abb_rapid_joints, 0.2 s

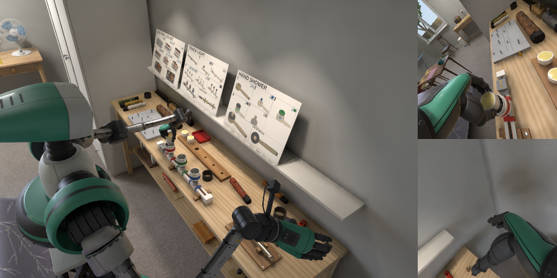R joints 14 42 27 115 27 -83 78, 501 -499 449, 73 25 -64, 34 -94 1, 96, tips 15 -12 123, 21 106 124, 4 106 125, -13 107 122, -28 104 102. L joints 54 30 -36 46 10 -102 108, 544 470 161, 1 0 -100, 35 -94 0, 35, tips 15 -22 124, 23 -72 125, 6 -72 125, -10 -43 55, -22 -42 51. Torso joints 395. Base. Camera 9 -760 1096, 45 68 -58, 84 -54 1
T_ROB_R: MoveAbsJ [14.2,42.1,26.8,115.3,27.2,-82.7,78.2], vmax, fine, tool0;
T_ROB_R: g_MoveTo 96.0;
T_ROB_R: Set_thumb [15.0,-12.1,123.1];
T_ROB_R: Set_index [21.1,105.7,124.2];
T_ROB_R: Set_middle [4.0,106.4,125.3];
T_ROB_R: Set_ring [-12.5,106.8,121.6];
T_ROB_R: Set_little [-28.1,104.4,102.2];
T_ROB_L: MoveAbsJ [53.9,30.0,-35.6,46.3,10.3,-101.7,108.4], vmax, fine, tool0;
T_ROB_L: g_MoveTo 35.1;
T_ROB_L: Set_thumb [14.9,-22.0,124.2];
T_ROB_L: Set_index [23.1,-71.8,125.3];
T_ROB_L: Set_middle [6.2,-72.4,125.2];
T_ROB_L: Set_ring [-10.0,-43.2,55.4];
T_ROB_L: Set_little [-21.8,-41.8,50.9];
Set_torso [395.4];
Set_base [0.0,0.0,0.0];

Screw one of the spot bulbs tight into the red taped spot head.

T_ROB_R: Set_thumb [14.9,-12.0,123.1];
T_ROB_R: Set_index [21.1,105.6,124.2];
T_ROB_R: Set_middle [3.9,106.3,125.3];
T_ROB_R: Set_ring [-12.6,106.7,121.6];
T_ROB_R: Set_little [-28.1,104.3,102.2];
T_ROB_L: MoveAbsJ [53.7,29.7,-35.6,45.6,10.2,-101.1,108.6], vmax, fine, tool0;
T_ROB_L: g_MoveTo 20.5;
T_ROB_L: Set_thumb [19.8,-64.0,106.2];
T_ROB_L: Set_index [21.1,-49.6,118.3];
T_ROB_L: Set_middle [5.7,-51.4,117.1];
T_ROB_L: Set_ring [-10.2,-43.5,55.2];
T_ROB_L: Set_little [-21.3,-41.4,51.6];
